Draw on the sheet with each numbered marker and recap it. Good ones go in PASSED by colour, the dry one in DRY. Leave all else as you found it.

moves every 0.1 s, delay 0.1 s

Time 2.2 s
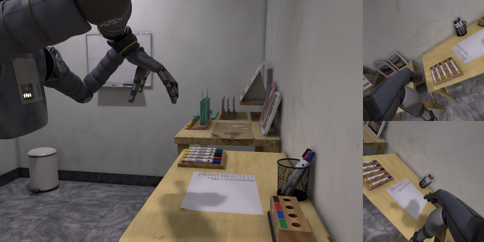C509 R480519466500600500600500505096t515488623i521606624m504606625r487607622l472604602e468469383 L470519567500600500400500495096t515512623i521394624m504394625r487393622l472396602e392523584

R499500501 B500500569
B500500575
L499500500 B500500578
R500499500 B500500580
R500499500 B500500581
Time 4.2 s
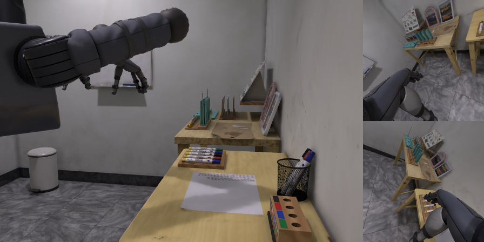C509 R452519541500600500573500568096t515488623i521606624m504606625r487607622l472604602e495469471 L380519611500600500427500432096t515512623i521394624m504394625r487393622l472396602e305523571

B554500499
B547500500
L498498498 B536500500
B520500500
B506500497
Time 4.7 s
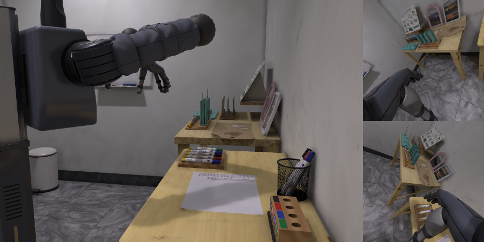C509 R471519559500600500573500568096t515488623i521606624m504606625r487607622l472604602e514469488 L399520629500600500427500432096t515512623i521394624m504394625r487393622l472396602e324523589

B500500490
B499500479
L502500500 B500500467
B500500455
R502501499 L503500500 B500500446
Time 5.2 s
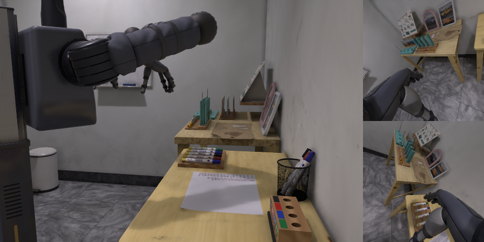C509 R476519553500600500578500563096t515488623i521606624m504606625r487607622l472604602e516469483 L409519628500600500422500437096t515512623i521394624m504394625r487393622l472396602e331523594

B500500438
B500500432
L501500499 B500500426
B500500422
B500500420
